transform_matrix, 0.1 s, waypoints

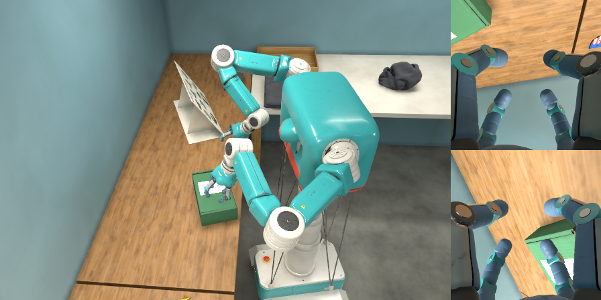R 343 -209 1007, 56 -34 -76, -3 90 -43, 49, tips 0 -31 123, 32 0 124, 0 31 123, -31 0 124. L 432 206 1138, 37 -4 -93, -37 91 -19, 49, tips 0 31 123, 32 0 123, 0 -31 123, -31 0 123. Base. Camera 462 1056 2102, -6 -74 -67, -99 11 -4
right matrix: -0.831 -0.025 0.555 0.343 -0.255 0.905 -0.341 -0.209 -0.494 -0.425 -0.759 1.007; gripper: 0.049; thumb: 0.000 -0.031 0.123; index: 0.032 0.000 0.124; middle: 0.000 0.031 0.123; ring: -0.031 0.000 0.124
left matrix: -0.853 -0.369 0.369 0.432 -0.411 0.910 -0.042 0.206 -0.320 -0.188 -0.928 1.138; gripper: 0.049; thumb: 0.000 0.031 0.123; index: 0.032 0.000 0.123; middle: 0.000 -0.031 0.123; ring: -0.031 0.000 0.123
base: 0.000 0.000 0.000

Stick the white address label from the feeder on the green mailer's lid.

right matrix: -0.831 -0.025 0.555 0.344 -0.255 0.905 -0.341 -0.209 -0.494 -0.425 -0.759 1.008; thumb: 0.000 -0.032 0.123; index: 0.032 0.000 0.123; ring: -0.031 0.000 0.123
left matrix: -0.788 -0.471 0.398 0.434 -0.518 0.855 -0.015 0.238 -0.333 -0.218 -0.917 1.152; gripper: 0.050; thumb: 0.000 0.032 0.123; middle: 0.000 -0.032 0.123
base: -0.001 0.000 0.000
